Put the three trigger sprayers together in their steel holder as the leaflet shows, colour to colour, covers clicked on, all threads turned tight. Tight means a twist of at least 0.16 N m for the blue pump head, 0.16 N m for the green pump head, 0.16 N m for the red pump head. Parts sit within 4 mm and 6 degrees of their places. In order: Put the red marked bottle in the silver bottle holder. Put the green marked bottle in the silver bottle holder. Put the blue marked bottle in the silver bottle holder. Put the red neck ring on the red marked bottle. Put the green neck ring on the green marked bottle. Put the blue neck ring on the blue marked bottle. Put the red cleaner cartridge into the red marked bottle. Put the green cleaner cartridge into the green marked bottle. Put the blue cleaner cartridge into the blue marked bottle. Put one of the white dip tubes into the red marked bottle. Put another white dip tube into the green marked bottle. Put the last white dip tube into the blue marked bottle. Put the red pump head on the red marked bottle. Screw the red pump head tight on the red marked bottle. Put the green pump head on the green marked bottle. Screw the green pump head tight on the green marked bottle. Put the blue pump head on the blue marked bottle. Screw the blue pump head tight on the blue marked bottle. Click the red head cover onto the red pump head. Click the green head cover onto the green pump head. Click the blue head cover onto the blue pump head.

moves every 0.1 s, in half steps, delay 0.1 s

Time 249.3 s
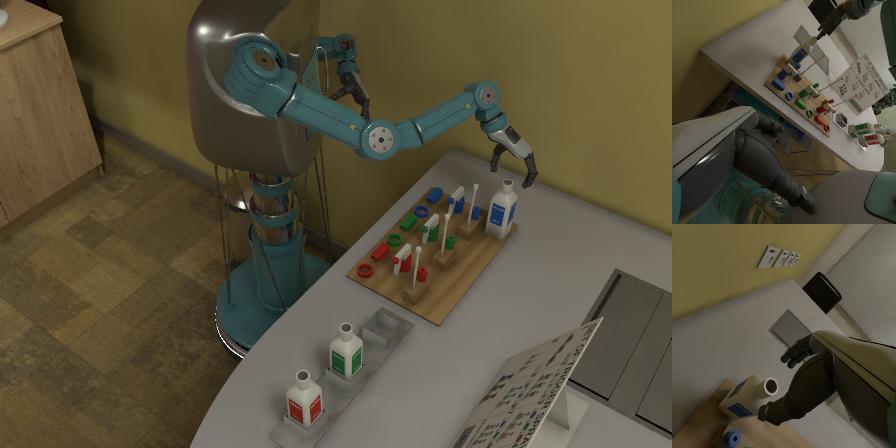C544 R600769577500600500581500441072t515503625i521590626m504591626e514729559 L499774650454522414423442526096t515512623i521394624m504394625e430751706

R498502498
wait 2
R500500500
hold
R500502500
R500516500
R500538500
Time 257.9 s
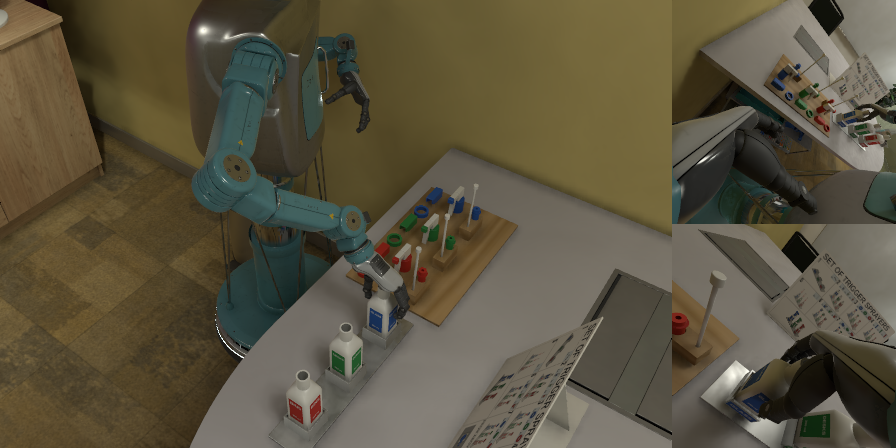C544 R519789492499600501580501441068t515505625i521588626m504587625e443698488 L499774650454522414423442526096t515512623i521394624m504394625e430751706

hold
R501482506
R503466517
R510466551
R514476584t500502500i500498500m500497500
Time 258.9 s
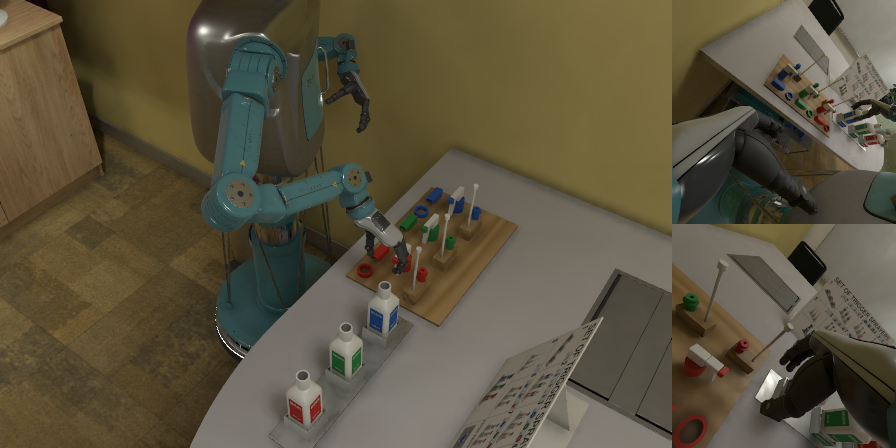C544 R520784522499600501580501441058t515510625i521583626m504582625e443715492 L499774650454522414423442526096t515512623i521394624m504394625e430751706

R458540587t500499500i500499500m500499500
R464568566498500500500t500506500i500496500m500497500
R475588544t500501500i500499500m500499500
R487588522t500505499i500496499m500498499
R496572507t500499500i500501500m500501500
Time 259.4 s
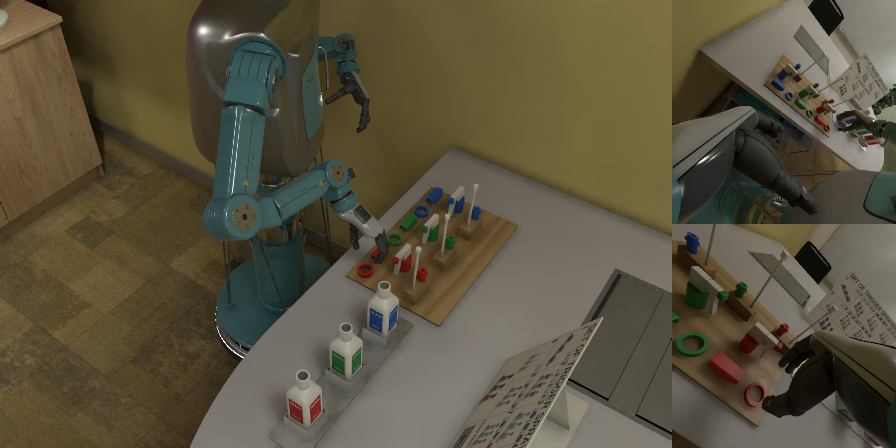C544 R511800540500600500580500440050t515514625i521579625m504579625e440736503 L499774650454522414423442526096t515512623i521394624m504394625e430751706

R498544500t500499500
R500518498
R500504500
hold
hold
hold
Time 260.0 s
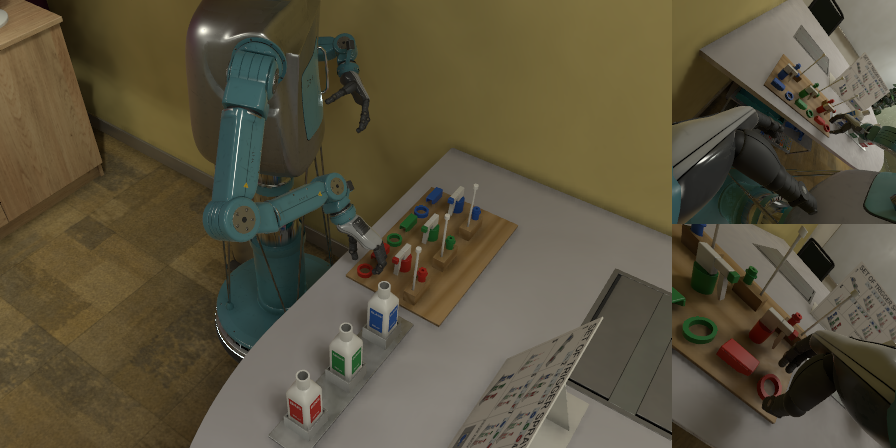C544 R511808540500600500580500441051t515514624i521579626m504579625e439740506 L499774650454522414423442526096t515512623i521394624m504394625e430751706

hold
R500512500
R500524500
R498528502
R500526502
R500516500
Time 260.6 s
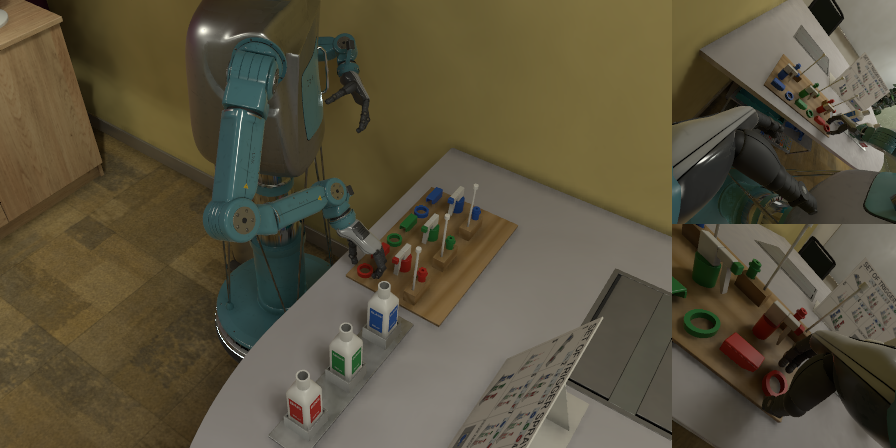C544 R511812540500600500580500441051t515514624i521579626m504579625e439741508 L499774650454522414423442526096t515512623i521394624m504394625e430751706

hold
R500500500
Rt500503500i500497500m500497500
Rt500505500i500495500m500495500
Rt500505500i500495500m500495500
Rt500505500i500495500m500495500
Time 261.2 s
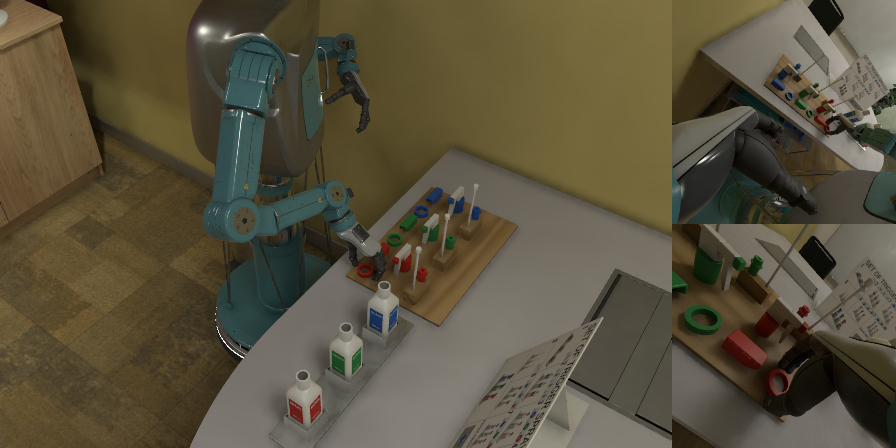C544 R511814540500600500580500441046t515516625i521577626m504577625e439742509 L499774650454522414423442526096t515512623i521394624m504394625e430751706

Rt500504500i500494500m500495500
Rt500504500i500494500m500495500
Rt500504500i500494500m500495500
Rt500501500i500498500m500499500
Rt500505499i500497499m500499499
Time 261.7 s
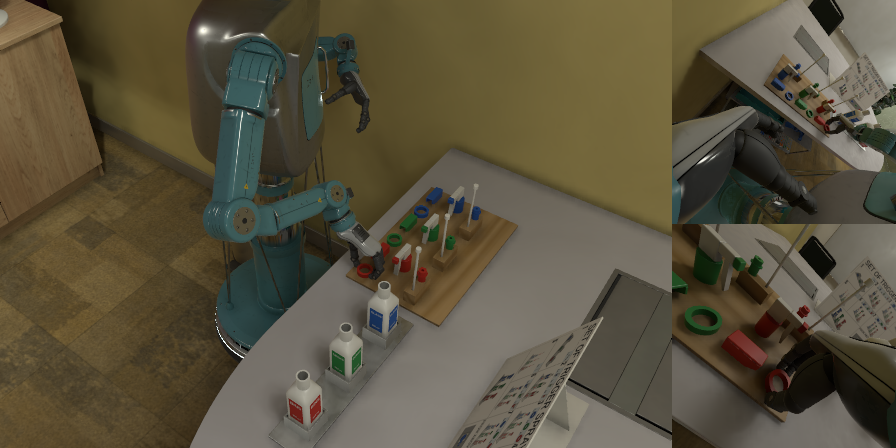C544 R511814540500600500580500441035t515520625i521569626m504570626e439742509 L499774650454522414423442526096t515512623i521394624m504394625e430751706

Rt501510498i500495499m500498499
Rt501512497i500493498m500497498
Rt501511498m500496499
Rt501511498i500492498m500495499
hold
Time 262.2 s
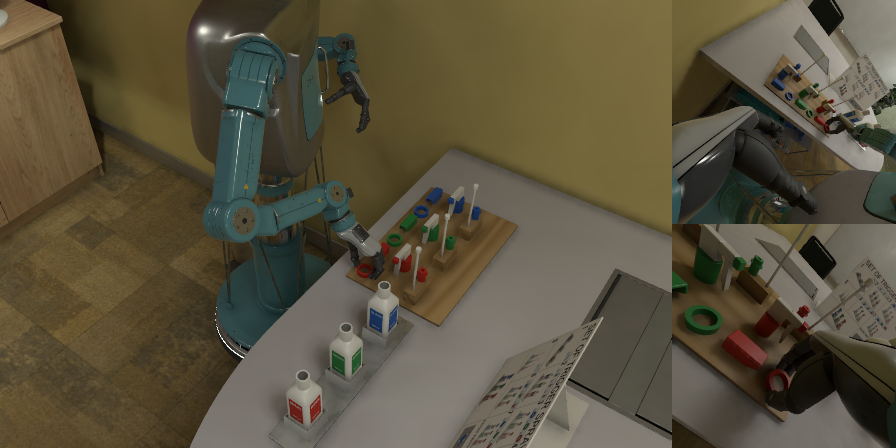C544 R511814540500600500580500441033t515522624i521569625m504570625e439742509 L499774650454522414423442526096t515512623i521394624m504394625e430751706

hold
R500490500
R498474498e503482484
R493454484e500464469
R486440467e495444456
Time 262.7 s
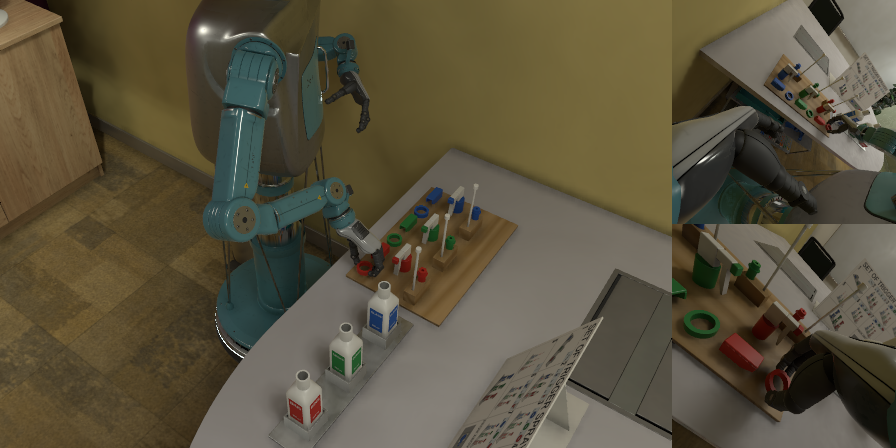C544 R511810540500600500580500441033t515522624i522569625m504570625e439741507 L499774650454522414423442526096t515512623i521394624m504394625e430751706

R475438442e488412438
R465442420
R459450408
R458456406
R458460406500498500500
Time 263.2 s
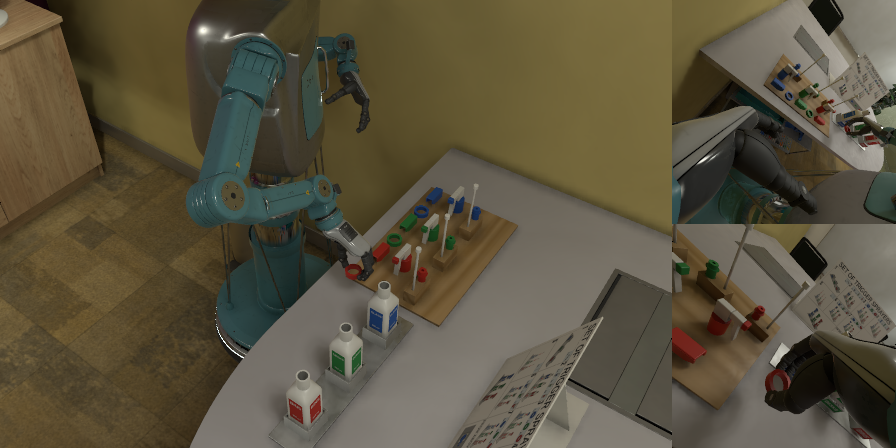C544 R502795521500600500580500441033t515522624i522569625m504570625e437714492 L499774650454522414423442526096t515512623i521394624m504394625e430751706

R458460404
R457460401
R457460400
R457458400
R457458401
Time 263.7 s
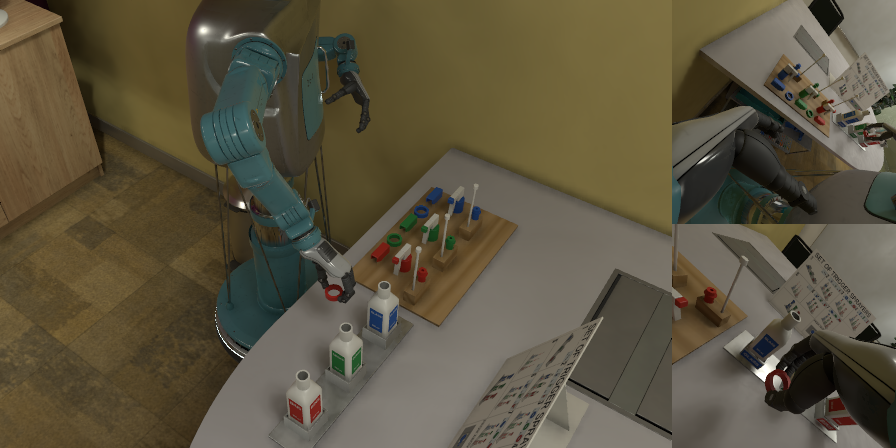C544 R491785495500600500581500442033t515522624i522569625m504570625e449673489 L499774650454522414423442526096t515512623i521394624m504394625e430751706

R459458400e459446520
R461460398e429468518
R468460398e413486517
R472460398e409504516
R480460396e416522514
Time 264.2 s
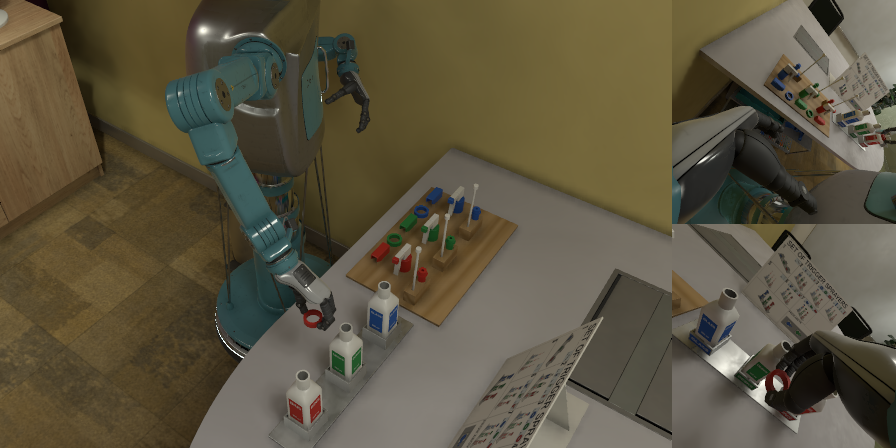C544 R481774468500600500581500441033t515522624i522569625m504570625e436660495 L499774650454522414423442526096t515512623i521394624m504394625e430751706

R486462395
R493468394
R497478395
R498502418
R499524445
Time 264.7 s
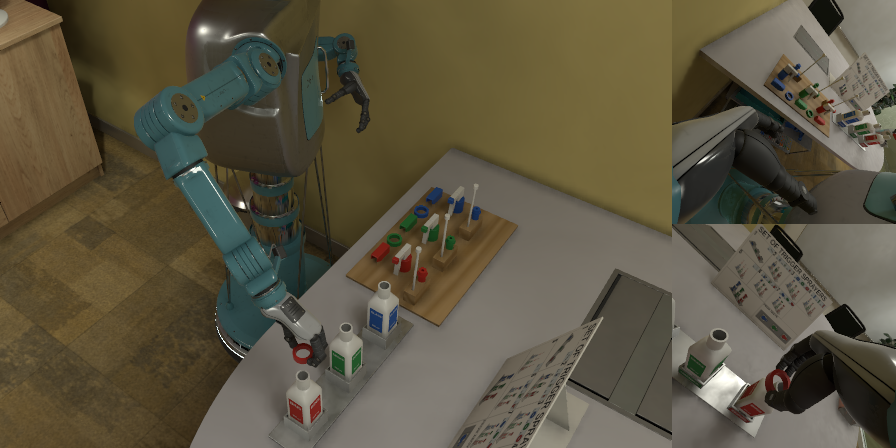C544 R478766441500600500581500441033t515522624i522569625m504570625e421671496 L499774650454522414423442526096t515512623i521394624m504394625e430751706

R499526473
R500514492
hold
R500500500
hold
R500500498500498500500
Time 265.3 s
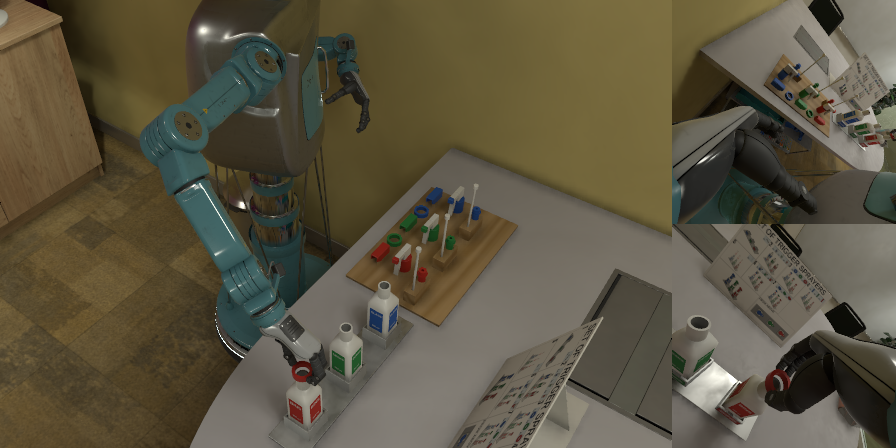C544 R478770436500600500581500441033t515522624i522569625m504570625e422678493 L499774650454522414423442526096t515512623i521394624m504394625e430751706

R500500500
hold
hold
hold
R500504500498500502500
R500510500
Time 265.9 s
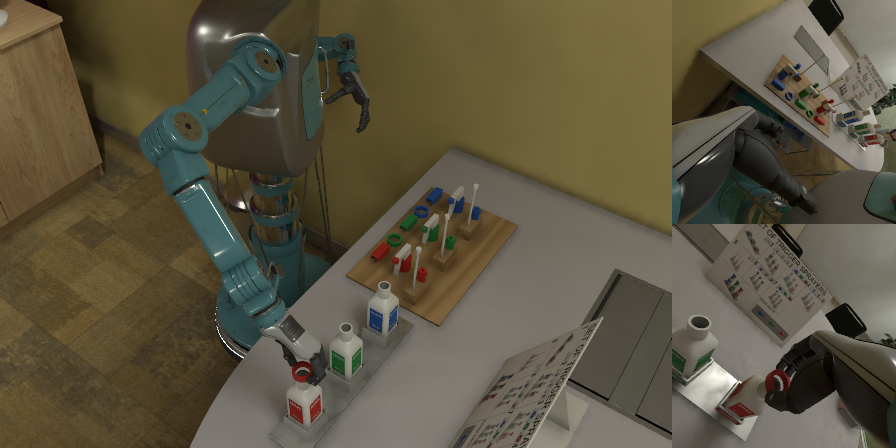C544 R478770436500600500582500442033t515522624i522569625m504570625e422679493 L499774650454522414423442526096t515512623i521394624m504394625e430751706

R502512500
R500510500
R500510500
R500508500
R500506500
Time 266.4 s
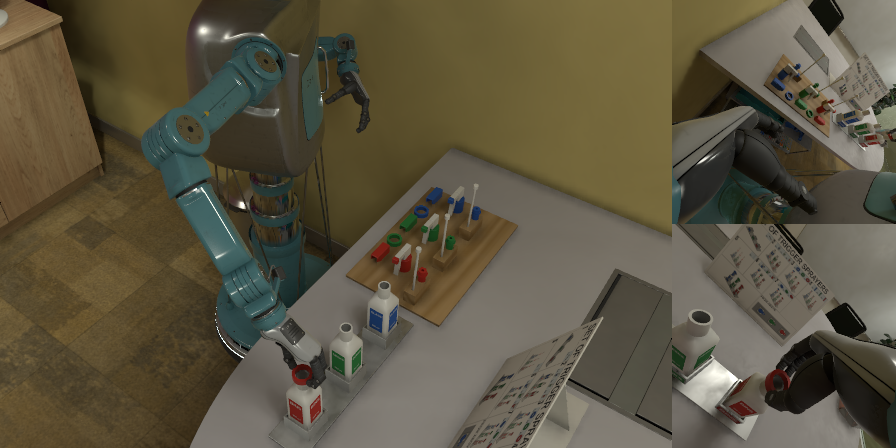C544 R478773436499600499582500442033t515522624i522569625m504570625e423680493 L499774650454522414423442526096t515512623i521394624m504394625e430751706

hold
hold
hold
hold
R500510500
R500520500
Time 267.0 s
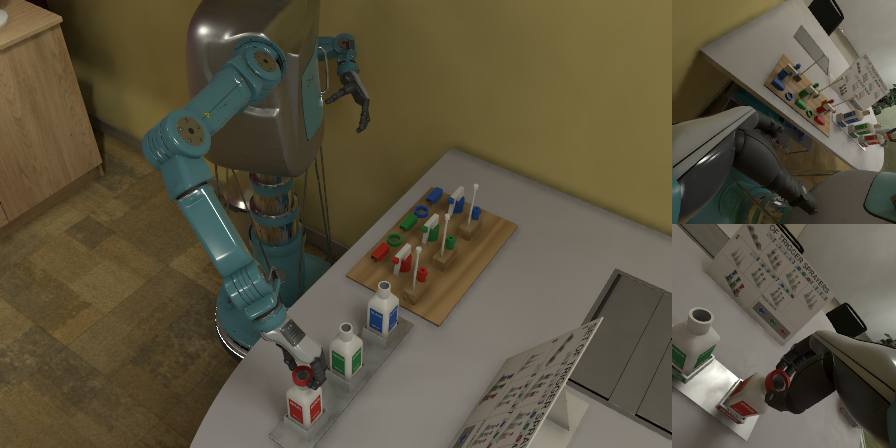C544 R478774436499600499582500442033t515522624i522569625m504570625e423680493 L499774650454522414423442526096t515512623i521394624m504394625e430751706

R502526500
R500528500
R500522500
R500512500t500508499i499494499m500496499
Rt500503500i500498500m500499500
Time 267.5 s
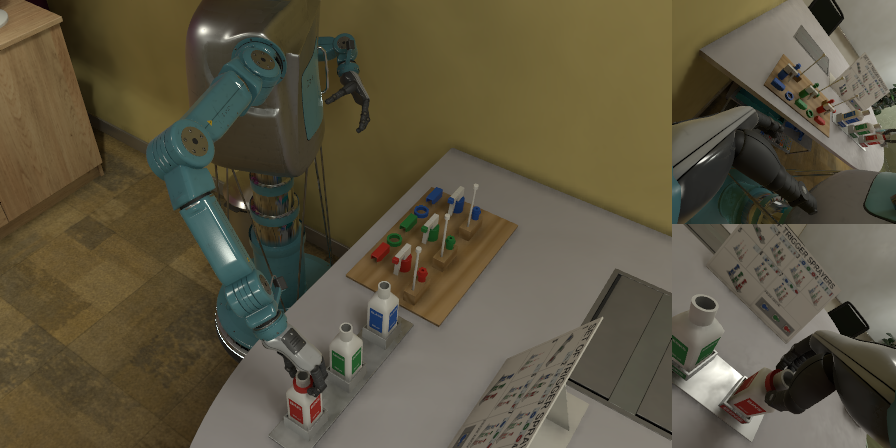C544 R478780436499600499582500442033t515522624i522569625m504570625e424685492 L499774650454522414423442526096t515512623i521394624m504394625e430751706

Rt500499500i500501500m500501500
Ri500502500m500502500
Rt500499500i500502500m500502500
Rt500498500i500502500m500503500
Rt500495500i500507500m500506500
hold
Rt500498500
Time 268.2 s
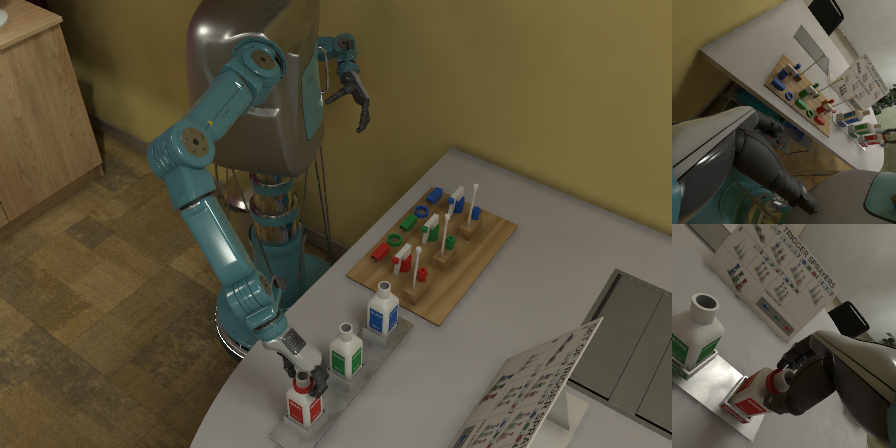C544 R478780436499600499582500442044t515517625i521575626m504576626e424685492 L499774650454522414423442526096t515512623i521394624m504394625e430751706

hold
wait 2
R501484504
R507468514
R518458534
R531456557
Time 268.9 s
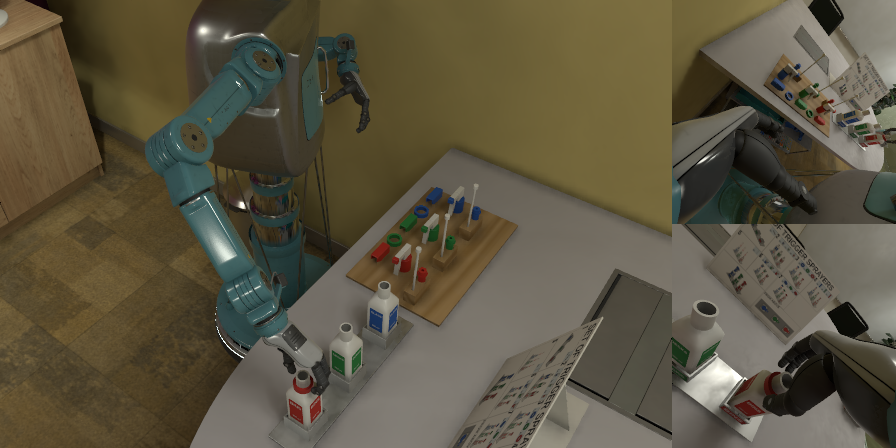C544 R478777437499600499582500442047t515516625i521578626m504578626e424682492 L499774650454522414423442526096t515512623i521394624m504394625e430751706

R541464570
R544476574500500500500
R543484578
R546484585e559444510
R543486580e549458510
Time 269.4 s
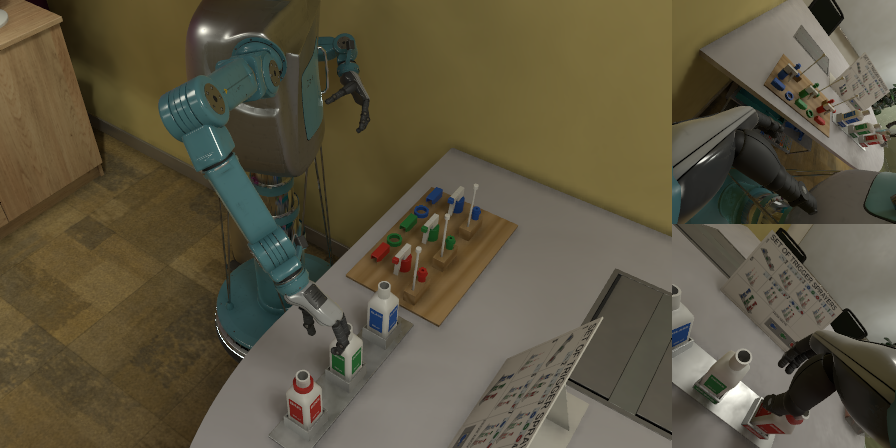C544 R489768455499600498581499442047t515516625i521578626m504578626e435662494 L499774650454522414423442526096t515512623i521394624m504394625e430751706

R525494548e517484506
R507500516e486506499
Re472514498
Re472514498
Re474514499
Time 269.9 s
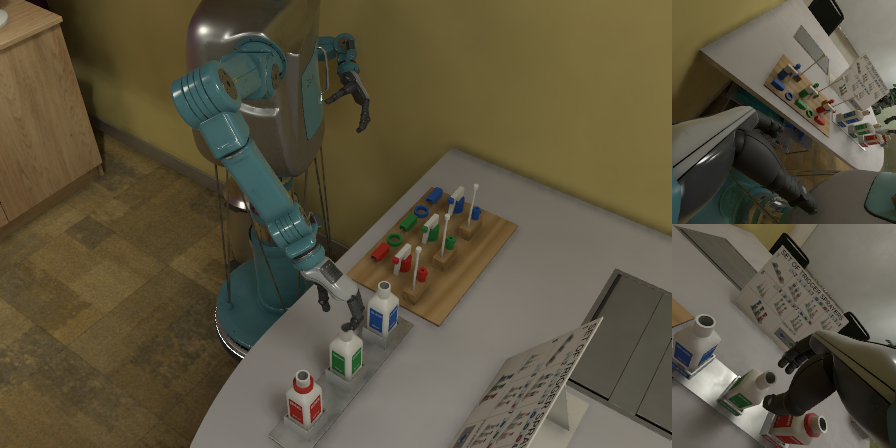C544 R494767466499600498581500442047t515516625i521578626m504578626e438658495 L499774649454522414423442526096t515512623i521394624m504394625e430751706

Re476514497
R513496525t500498500i500502500m500502500
R534488562
R548484587500500500500
R552484594
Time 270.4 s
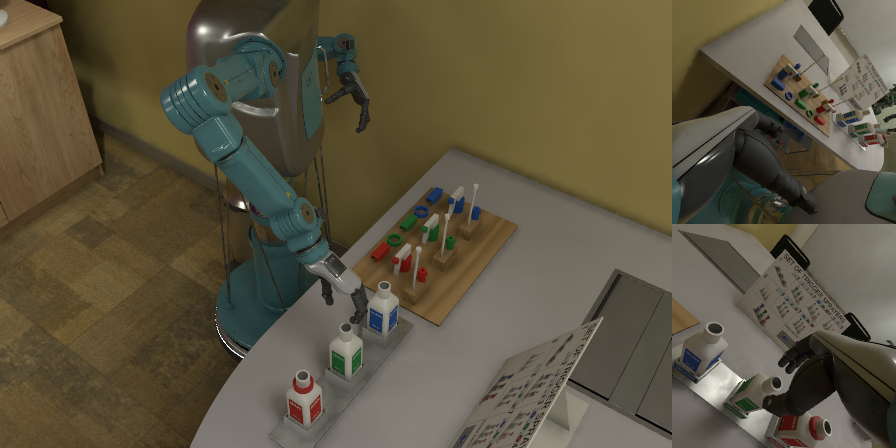C544 R498765472500600499581500442050t515515625i521579626m504579626e436660495 L499774649454522414423442526096t515512623i521394624m504394625e430751706

R550490596
R548496597502500500500
R545506599
R543520599
R537532597
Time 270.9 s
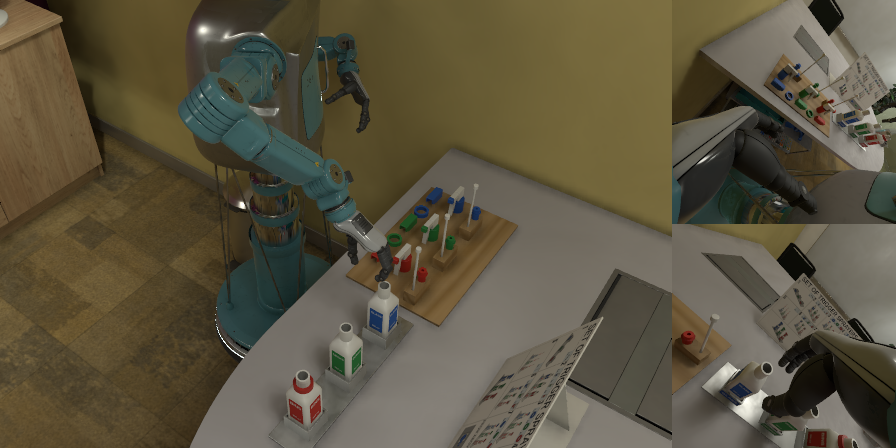C544 R511763497499600499581500441051t515514625i521580626m504580626e443665492 L499774650454522414423442526096t515512623i521394624m504394625e430751706

R530540594500500498500
R524546593
R525550591500502498500
R526552593
R526554595
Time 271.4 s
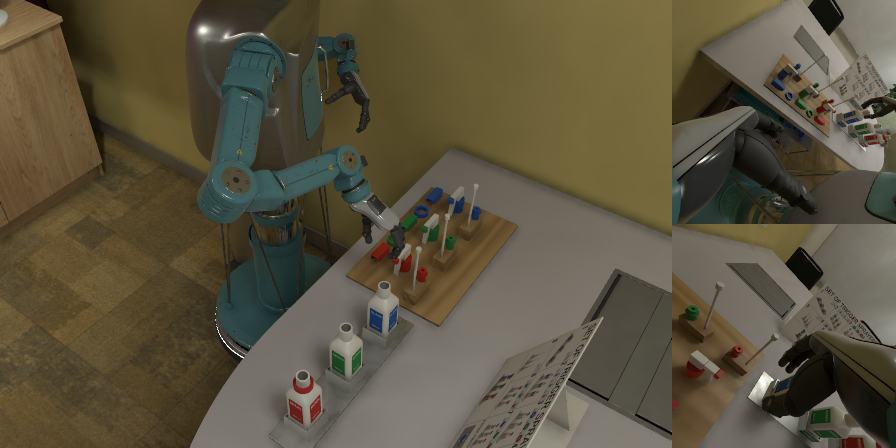C544 R519774522500600499581500441051t515514625i521580626m504580626e443712491 L499774650454522414423442526096t515512623i521394624m504394625e430751706

R526554595
R526552595e544600574
R526552595e546584575
R524552595502500500500e541572578
R523558590e533560578
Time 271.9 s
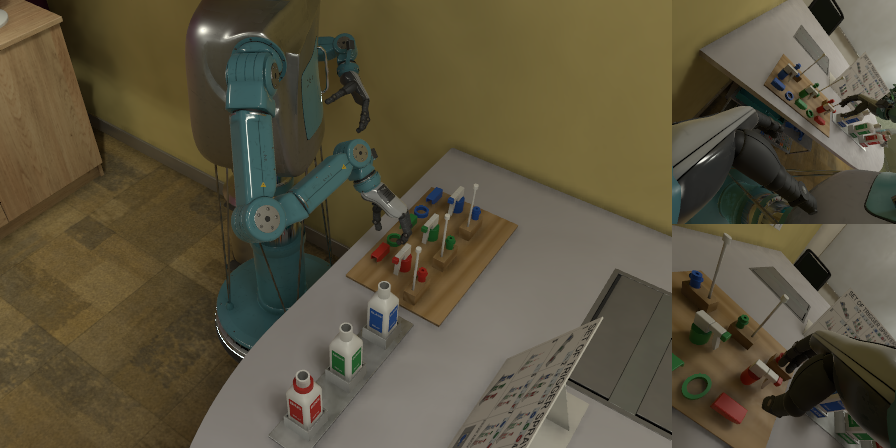C544 R526788547500600499581500441051t515514625i521580626m504580626e454745510 L499774650454522414423442526096t515512623i521394624m504394625e430751706

R522564584e528548575
R518566565e519536559
R510562541e506524540
R504546519e500512522
R501524506e498504508
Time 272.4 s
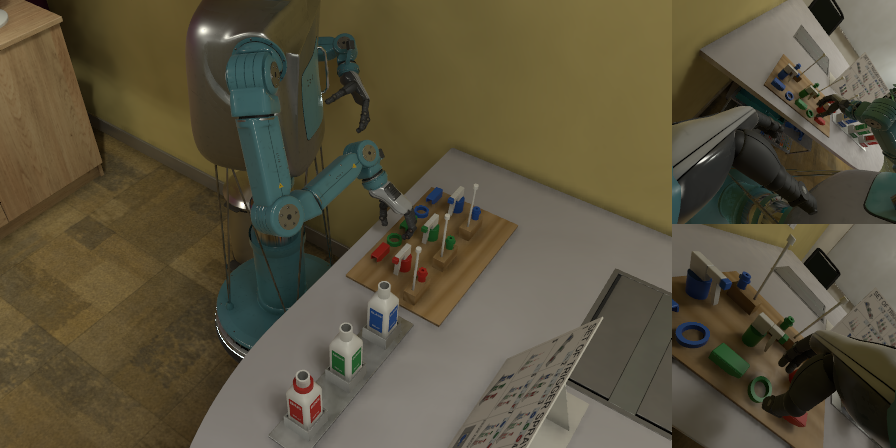C544 R531805566499600500581500441051t515514625i521580626m504580626e460757527 L499774650454522414423442526096t515512623i521394624m504394625e430751706

R500510502
hold
hold
hold
hold
R500512500
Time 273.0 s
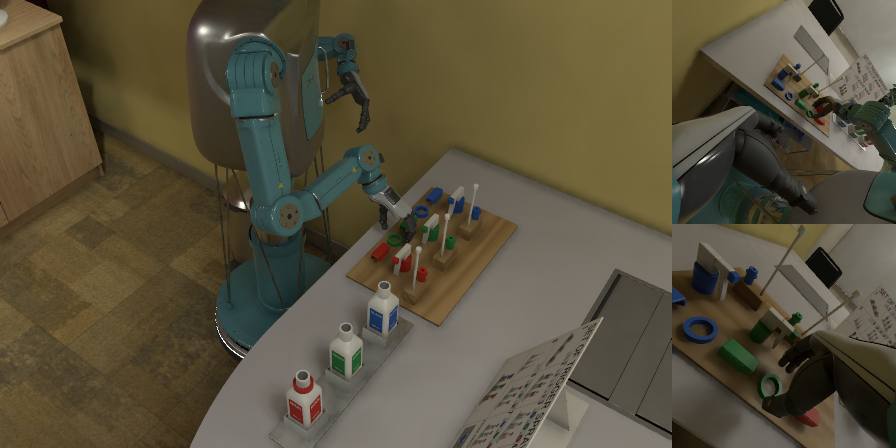C544 R531808567500600500581500441051t515514625i521580626m504580626e460757529 L499774650454522414423442526096t515512623i521394624m504394625e430751706

R500522500
R498528500
R498526500
R500516500
hold
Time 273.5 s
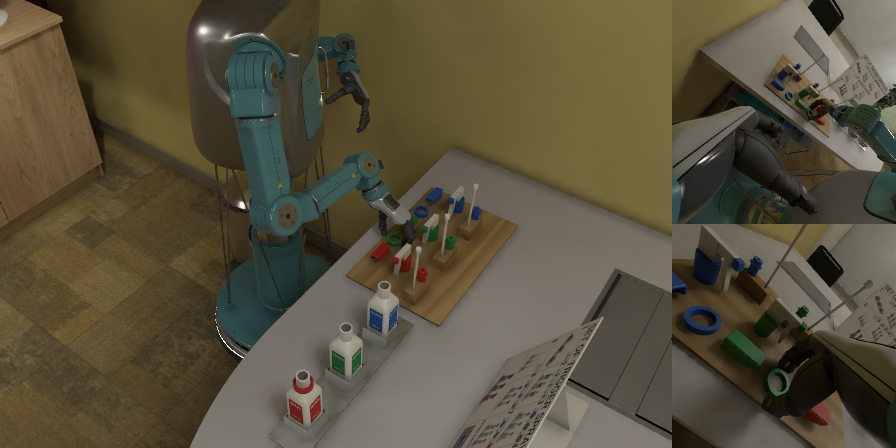C544 R531814567500600500581500441051t515514625i521580626m504580626e459758530 L499774650454522414423442526096t515512623i521394624m504394625e430751706

hold
Rt500503500i500497500m500497500
Rt500506500i500495500m500495500
Ri500495500m500495500
Rt500505500i500494500m500495500
Rt500504500i500494500m500495500
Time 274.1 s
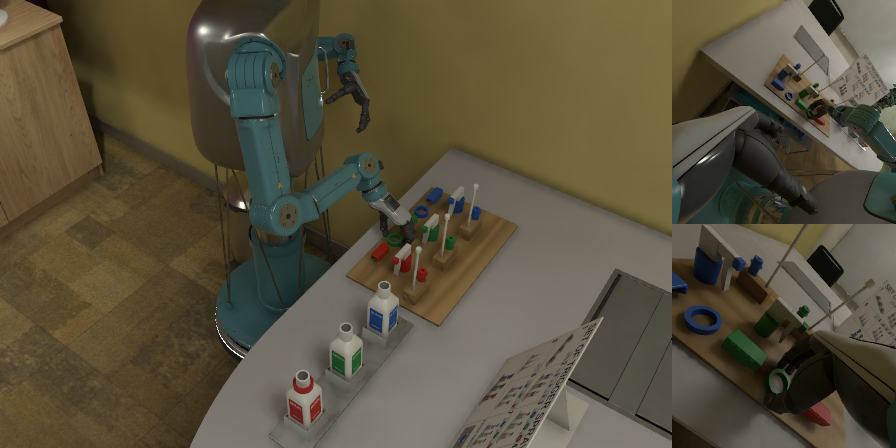C544 R531814567500600500581500441041t515519625i521575626m504575625e459758530 L499774650454522414423442526096t515512623i521394624m504394625e430751706

Rt500504500i500494500m500495500
Rt500501500i500494500m500494500
Rt500503499i500498499m500499499
Rt501508499i499496499m500499499
Rt501513498i499495499m500499499
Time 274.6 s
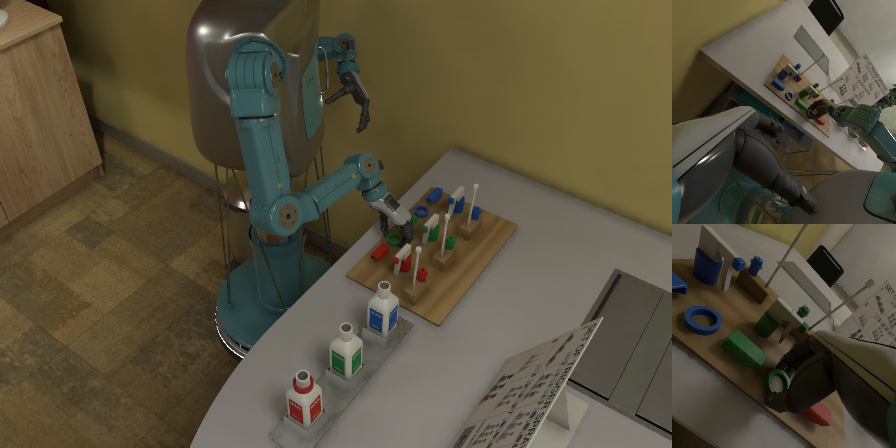C544 R531814567500600500581500441035t515520625i522569626m504570625e459758530 L499774650454522414423442526096t515512623i521394624m504394625e430751706

Rt501512498i499494499m500497499
Rt501512498i500492498m500495499
hold
hold
R500490500
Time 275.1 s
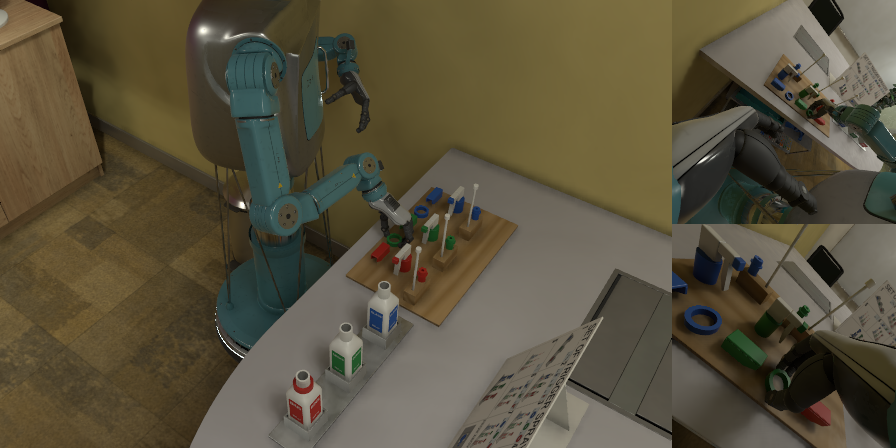C544 R531814567500600500581500441033t515522625i521569625m504570625e459758530 L499774650454522414423442526096t515512623i521394624m504394625e430751706

R500474500
R499452494
R495434485e505486475
R489424465e499476457
R483424443e487466444
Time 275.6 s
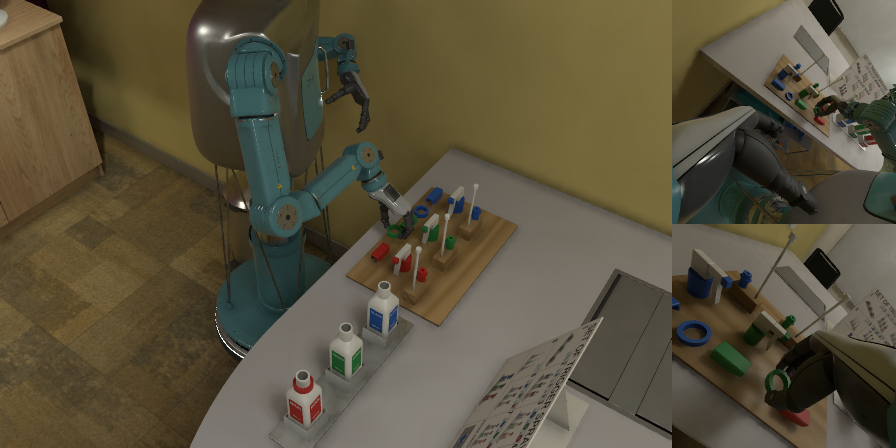C544 R530802565500600500581500441033t515522625i521569625m504570625e460756527 L499774650454522414423442526096t515512623i521394624m504394625e430751706

R476434426e473456431
R472446415e464444423
R472454409e459432422
R472458407e455418421
R472458407e454402423
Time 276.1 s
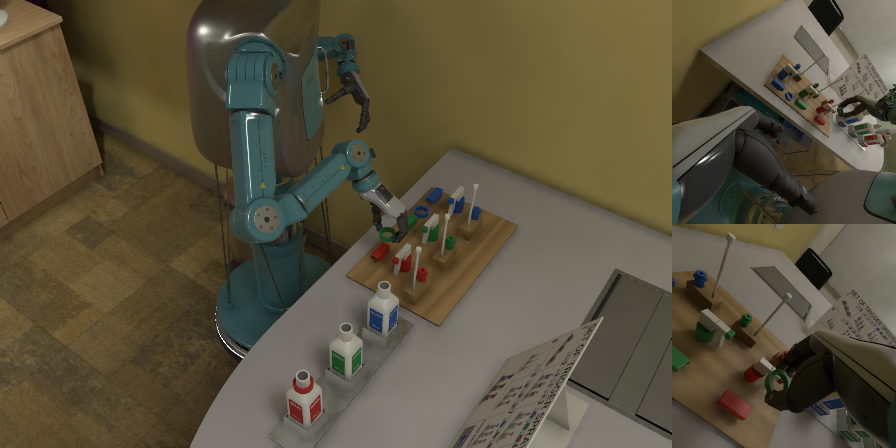C544 R523787544500600500581500441033t515522625i521569625m504570625e452743509 L499774650454522414423442526096t515512623i521394624m504394625e430751706

R472458407e458384426
R470458406e463360431
R470458406e480324439
R473460411
R474460415e518294483
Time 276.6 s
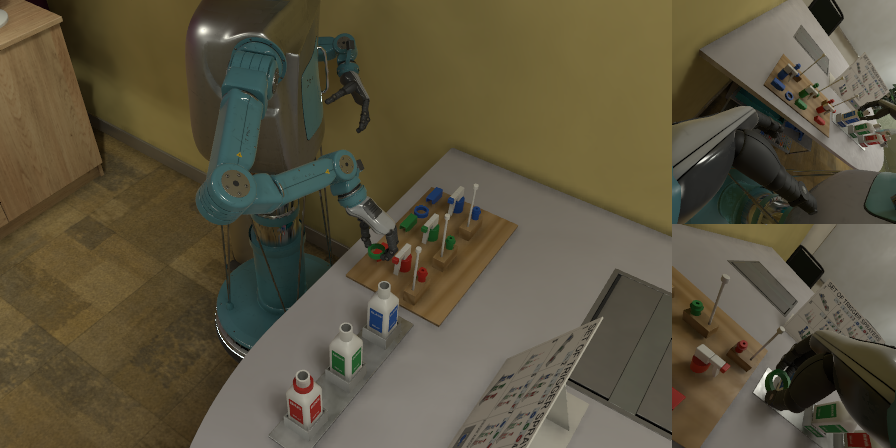C544 R516776519500600500581500441033t515522625i521569625m504570625e442708490 L499774650454522414423442526096t515512623i521394624m504394625e430751706

R473462413e518316510
R472462405t500512498
R469466400
R467468400
R467476400
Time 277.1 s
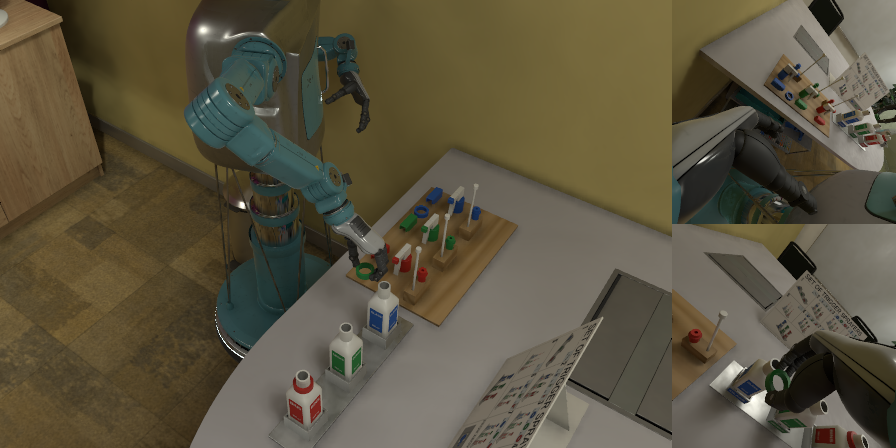C544 R508766495500600500581500441033t515522625i521569625m504570625e444665492 L499774650454522414423442526096t515512623i521394624m504394625e430751706

R469484400
R469494400
R469506402
R475524423
R485538452
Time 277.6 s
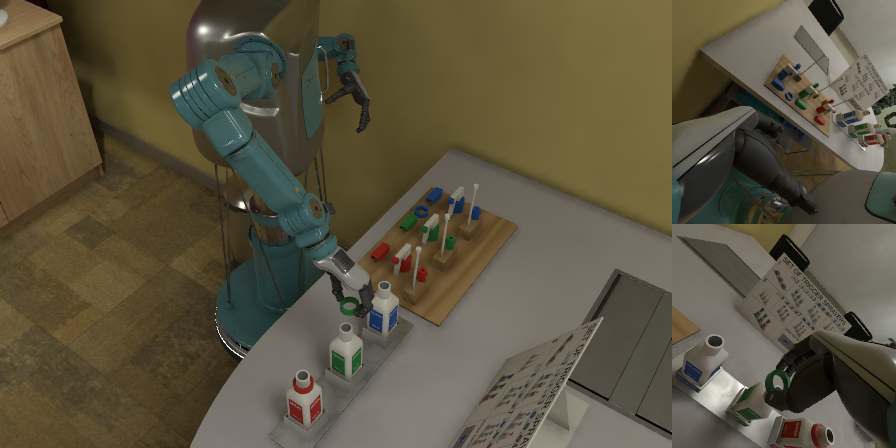C544 R500764468500600501581500441033t515522625i521569625m504570625e439658495 L499774650454522414423442526096t515512623i521394624m504394625e430751706

R494534478
R499518494
R500506500
hold
hold
